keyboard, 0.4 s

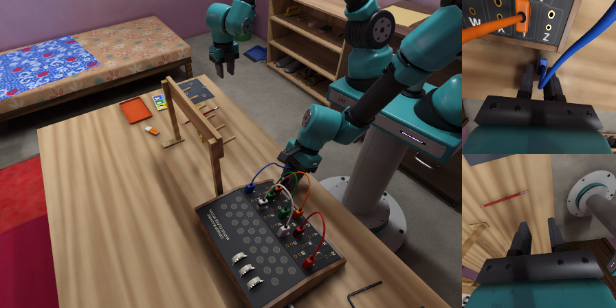R -49 526 957, -1 100 -1, 86 1 50, 32. L 145 655 549, -34 92 -20, -50 1 87, 21. Camera 689, -4 71 71, 100 5 0

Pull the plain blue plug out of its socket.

L> d5 r13 w3 z3
